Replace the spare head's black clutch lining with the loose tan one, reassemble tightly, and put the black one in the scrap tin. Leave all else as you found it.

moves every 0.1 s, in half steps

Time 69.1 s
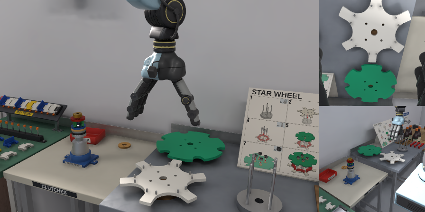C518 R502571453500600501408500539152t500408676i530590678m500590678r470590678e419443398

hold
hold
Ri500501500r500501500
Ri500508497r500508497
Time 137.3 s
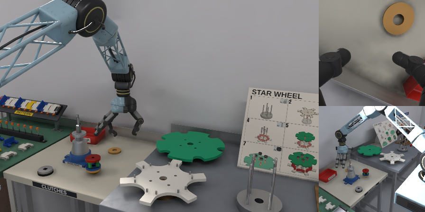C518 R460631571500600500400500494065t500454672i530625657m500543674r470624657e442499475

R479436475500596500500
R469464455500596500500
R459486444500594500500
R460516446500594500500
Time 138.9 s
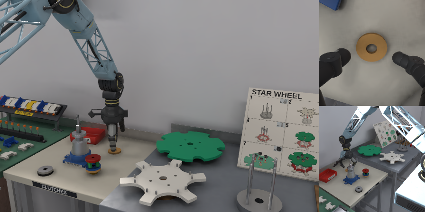C518 R450640558500600500495500600066t500454672i530625657m500543674r470624657e421488481

R500512500
R502520499
R503528501
R503530501t500503496m500498496
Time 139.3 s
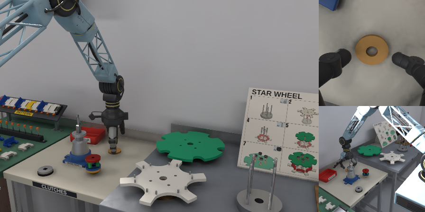C518 R450644558500600500494500600063t500456670i530625657m500542672r470624657e422490483

R501524502t500503499i500499501m500496499r500499501
R500514500t500500499i500500501m500500499r500501500
R500510500t500502495m500497495
R499510498t500503493m500497492
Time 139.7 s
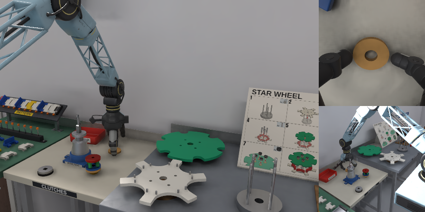C518 R450647558500600500494500600058t500458667i530625657m500539669r470625656e423493484

R500512500m500496493
R499508498t500503495i500501499m500497494
R500504500m500498497
Rt500500504m500497500r500498501
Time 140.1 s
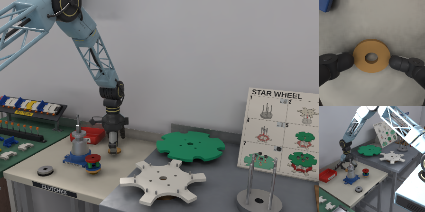C518 R450649558500600500494500600051t500462660i530623659m500536661r470625656e423494485

Rt500499507i500499501m500495501r500495504
Ri500497503r500493506
Rt500503500i500496504m500494497r500494505
Ri500496504r500493506
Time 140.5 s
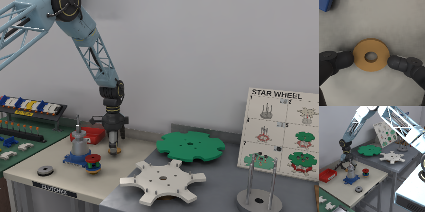C518 R450648558500600500494500600049t500461664i530620661m500533662r470619662e423494485

Rt500504497r500492506
R499504498i500497502m500496498
R499502498i500497502
Ri500496503m500496499r500497502
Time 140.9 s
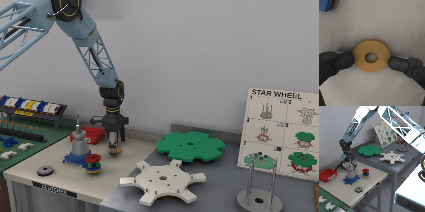C518 R450649558500600500494500600049t500462662i530616664m500534660r470612667e423494485

Ri500495503
R500500500
R500498500
Rt500504498i500497502m500495499r500498501
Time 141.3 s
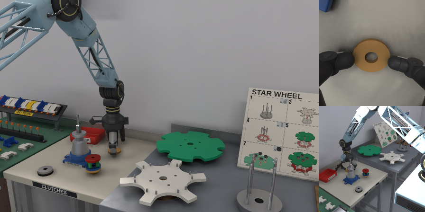C518 R450648558500600500494500600048t500462662i530611667m500534660r470611668e423493484

R500496500
R500492500
R500488500t500503498m500494499
R500490500t500504497i500498501r500498501
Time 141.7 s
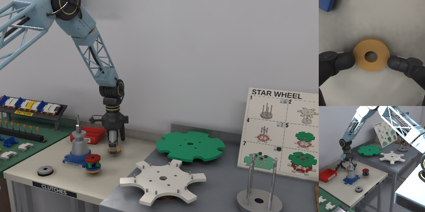C518 R450647558500600500494500600047t500463661i530609669m500533661r470609668e423493484

Rt500505497i500496502m500493498r500496503
R500498500t500506497i500494504m500492498r500494504
Rt500506497i500493504m500491497r500492504
Ri500492504m500490497r500494503
